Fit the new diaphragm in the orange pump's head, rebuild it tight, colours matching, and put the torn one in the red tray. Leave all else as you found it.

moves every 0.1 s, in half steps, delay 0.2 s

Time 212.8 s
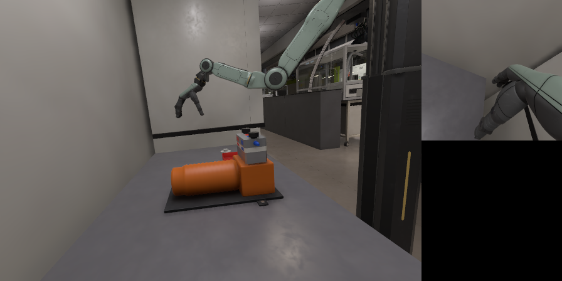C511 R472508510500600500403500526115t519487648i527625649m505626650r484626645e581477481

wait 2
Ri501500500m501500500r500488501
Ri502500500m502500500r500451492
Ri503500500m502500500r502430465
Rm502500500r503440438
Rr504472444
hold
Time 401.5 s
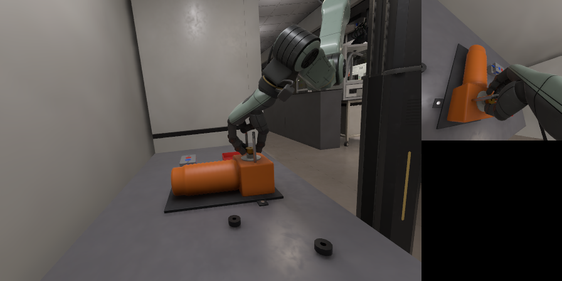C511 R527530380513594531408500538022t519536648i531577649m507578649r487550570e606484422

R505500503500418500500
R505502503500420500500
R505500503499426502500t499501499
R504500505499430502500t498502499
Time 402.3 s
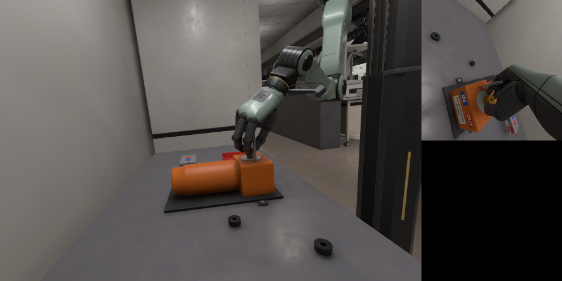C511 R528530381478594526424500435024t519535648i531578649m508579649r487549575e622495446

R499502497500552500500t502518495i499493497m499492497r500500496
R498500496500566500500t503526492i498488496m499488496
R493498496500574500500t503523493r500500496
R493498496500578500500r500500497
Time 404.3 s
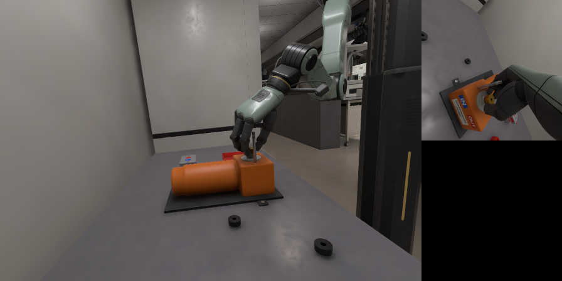C511 R528530381481594528418500443023t519536648i530578649m507578649r487548574e621495445

R499502497498522499500t501515496i499493498m500493497r500501498
R499502497498548499500t502524492i498490497m499489496r500500496
R495500497499564502500t503523493
R493500496500574500500t504522493i498490497m499490497r500500497
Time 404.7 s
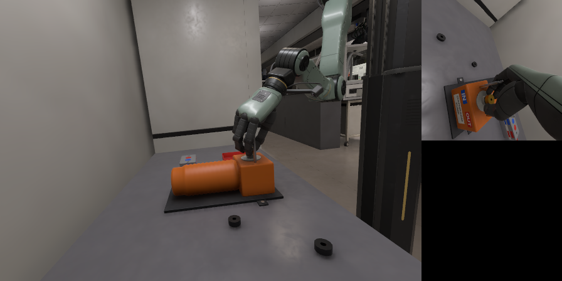C511 R528531381481594528418500443021t519537648i531577649m508577649r487549578e620494443

R493500496500578500500t503522493r500500497
R492500497502580501500i499490497m500490496r500500497
R491500499502582501500r500501497
R493500500500582500500r500501497
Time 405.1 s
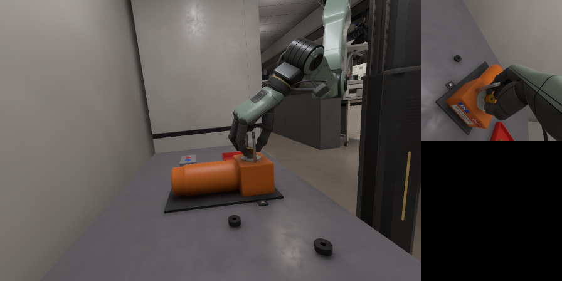C511 R527531380498594533400500495019t519538648i530576649m507576649r487549573e612489429

R494498501500574500500
R496498502503542499500r500501497
hold
R499498502500502500500
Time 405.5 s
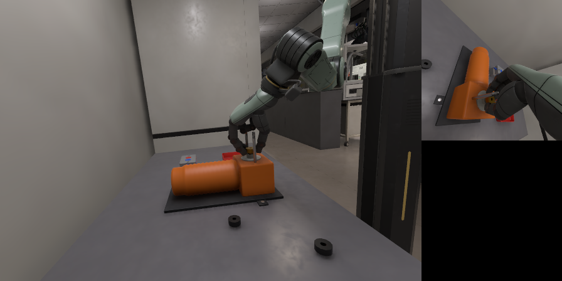C511 R527531380516594529412500548019t519538648i531576649m508576649r487550570e602480417

Rr500501499
Rt502515496i499494499m500493498
Rt500504499i500499499m500498499
R500498500500488500500t500499500i500501500m500501500r500499501
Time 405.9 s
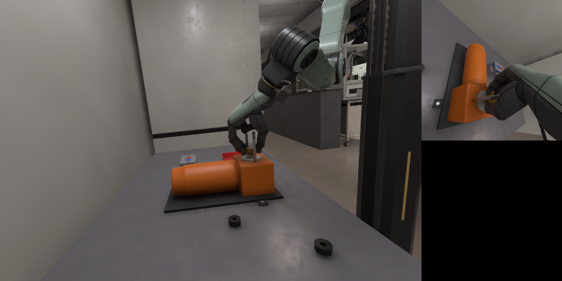C511 R527531380517594529413500550019t519538648i531576649m508576649r487551568e601479417

R503500499500456500500
R506500499500430500500i500501500m500501500
R508500503500420500500
R507500504499420502500i500499500
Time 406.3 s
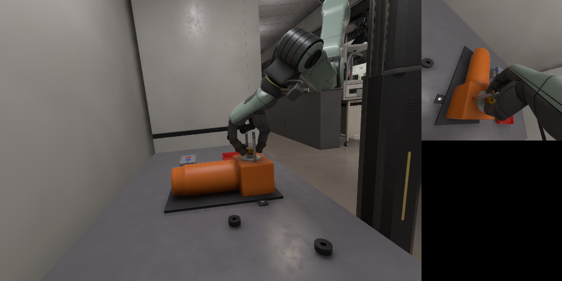C511 R527530380508594533402500522023t519535648i531577649m508578649r487550568e608485424

R505500503499420502500
R505502503498422499500
R505502503498428499500
R504500505499434502500t500499500i500502500m500501500r500499502
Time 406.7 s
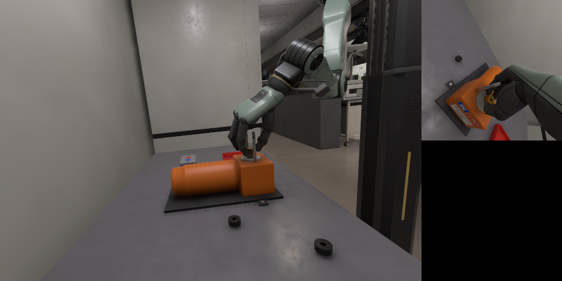C511 R527530380488594532407500463023t519535648i531577649m508578649r487550568e618493439

R502500504499452502500t501505499i499499500m500499500r500498511
Rt502514496i499494498m500494498r500499508
R498502499498514499500t502521494i498490498m500491497r500501501
R498502496498546499500t502522493i499489497m500491496r500500497
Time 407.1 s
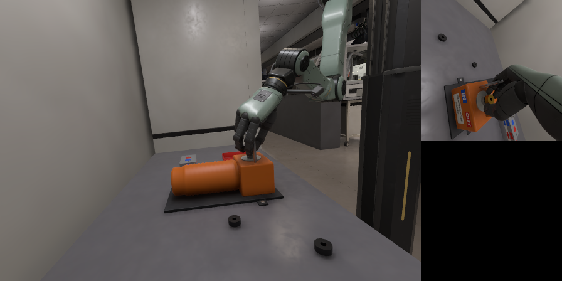C511 R527530381477594526425500434022t520536648i531578649m508577649r487548577e622495446

R498500496500562500500t502519494i499492498m500493497r500500497
R495500497500570500500t503521493i499491497m499492497r500501497
R493502496500576500500t503522493i498490497m499491497r500501497
R492500497500580500500r500501497
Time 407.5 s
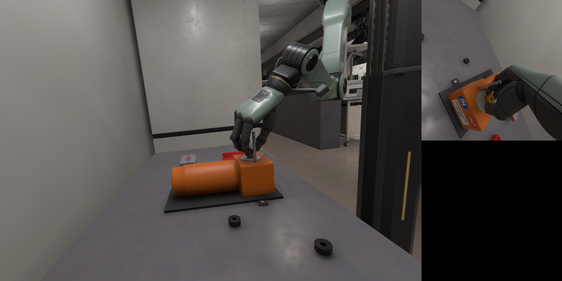C511 R527530380490594532405500470019t519538648i531576649m508576649r487549573e617493438

R493500500501582498500r500501497
R493500500503582499500
R493500500503578499500t502517495i499493498m500493498
R496500502500548500500t501506498i500498499m500498499r500500501
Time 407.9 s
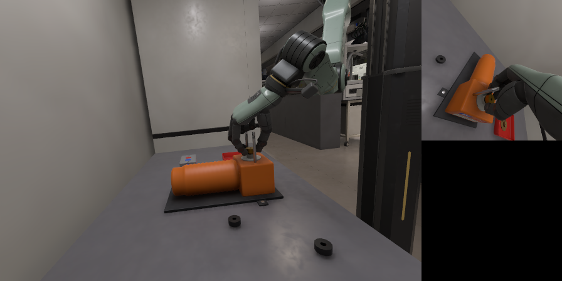C511 R527531380510594532405500530019t519538648i531576649m507576649r487551569e606484422

R499500502500510500500t500499500i500501500m500500499r500499502
R502500501500466500500m500501500
R504500500500434500500
R509500501500420500500
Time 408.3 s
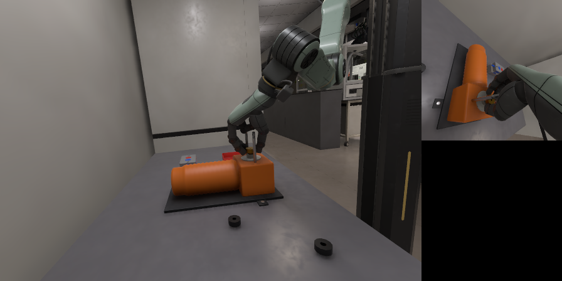C511 R527531380513594531408500539022t518535648i531577649m507577649r487550570e604482420

R508500503500418500500
R505502503500420500500
R505502503499422502500
R505500503499426502500
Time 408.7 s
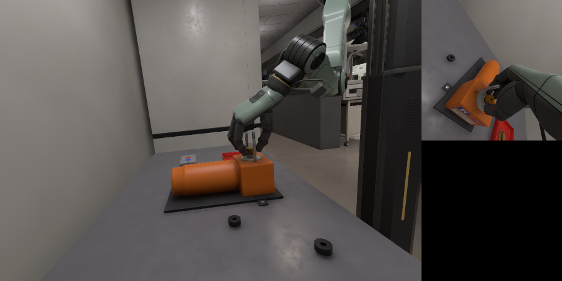C511 R527530380494594534402501480023t519535648i531577649m507578649r487550570e615491435

R504500505498432499500
R502500504498448499500t501502500i500501500m501500500r500498509
Rt502511497i499496499m500496498r500499507
R500500500500508500500t502520494i499491498m500491497r500500502
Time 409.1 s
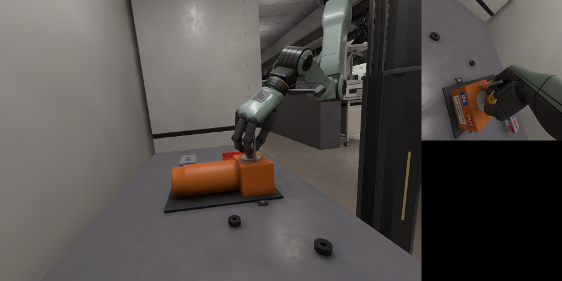C511 R528530381478594526424500436023t519535648i531578649m508578649r487549572e622495445

R497500498500538500500t501518495m500492498r500500496
R495500497499558502500t501515496i499493498m500494498r500500497
R495500497500570500500t502516495m500494497r500500497
R495500497500576500500t502520494i498492498m500492497r500501497
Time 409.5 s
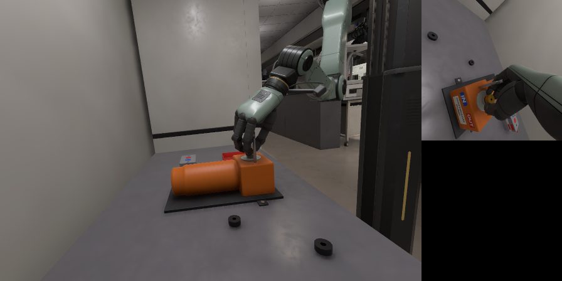C511 R528530381485594530411500455020t519538648i531576649m508576649r487548574e620494441

R492500497500578500500t503522492i498490497m499490496r500501497
R494500499500580500500r500501497
R493500500503580499500r500501497
R492500502503578499500t502519494i499492497m500492497
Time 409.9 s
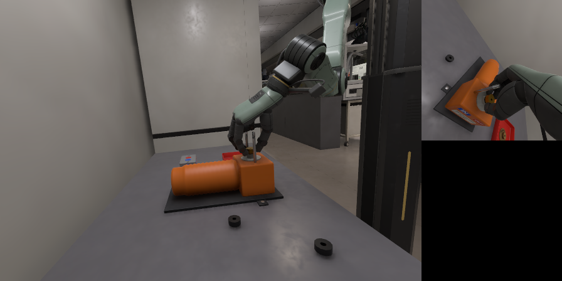C511 R527531380504594533401500513019t519538648i530576649m507576649r487550570e610487427

R494500501500552500500t501508498i500496499m500497499r500500501
Rt500499500i500501500m501500500
R502500501501474498500m500501500
R504500500501438498500
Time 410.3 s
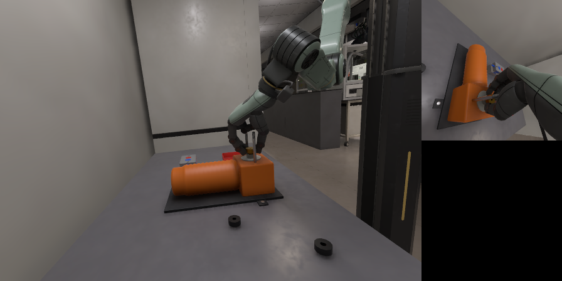C511 R527531380516594529413500549021t518537648i531576649m507577649r487550570e602480417

R506500501500422500500
R508500503499418502500
R507500504500418500500t499502500m500499500
R505502503500420500500
